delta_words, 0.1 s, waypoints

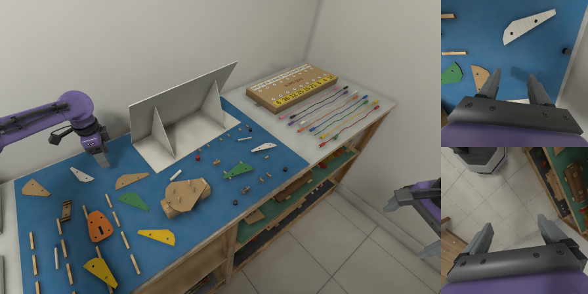R 419 476 203, 0 100 -1, -16 1 99, 94. L -396 557 488, 0 100 0, -41 0 91, 57. Base. Camera 623, 0 72 69, 100 0 0

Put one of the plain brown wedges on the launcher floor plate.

R right 0 ccw 1 L right 6 up 2 near 4 tipaway 0 B500500500
